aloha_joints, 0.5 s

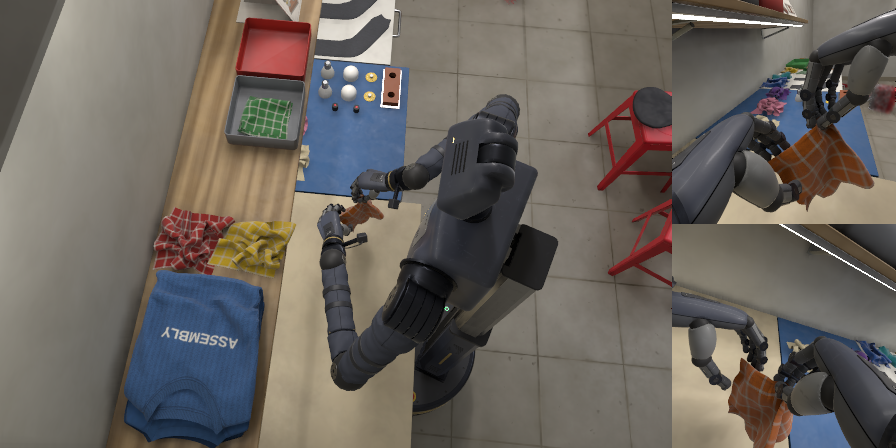R joints -5 52 -53 132 -18 -58 82, 335 -150 237, 14 21 -97, 99 -1 14, 0, tips 16 49 121, 22 60 126, 4 57 125, -12 59 121, -28 55 109. L joints 12 24 -60 97 42 -23 17, 358 -91 195, -15 -60 -79, -80 54 -25, 40, tips 15 -19 124, 21 -75 125, 4 -74 125, -13 -75 122, -27 -77 109. Torso joints 932. Base. Camera 97 559 1784, 16 -36 -92, -90 -44 1
[0.203, 0.418, -1.045, 1.698, 0.731, -0.395, 0.301, 0.42, 0.015, -0.019, 0.124, 0.021, -0.075, 0.125, 0.004, -0.074, 0.125, -0.013, -0.075, 0.122, -0.027, -0.077, 0.109, -0.091, 0.914, -0.928, 2.305, -0.313, -1.019, 1.436, 0.00, 0.016, 0.049, 0.121, 0.022, 0.060, 0.126, 0.004, 0.057, 0.125, -0.012, 0.059, 0.121, -0.028, 0.055, 0.109, 0.932, 0.000, 0.000, 0.000]

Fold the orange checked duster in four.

[0.203, 0.418, -1.045, 1.699, 0.731, -0.396, 0.301, 0.42, 0.015, -0.019, 0.124, 0.021, -0.075, 0.125, 0.004, -0.074, 0.125, -0.013, -0.075, 0.122, -0.028, -0.077, 0.109, -0.091, 0.914, -0.928, 2.305, -0.313, -1.020, 1.436, 0.00, 0.016, 0.054, 0.119, 0.021, 0.049, 0.122, 0.004, 0.053, 0.123, -0.012, 0.060, 0.121, -0.028, 0.055, 0.109, 0.932, 0.000, 0.000, 0.000]
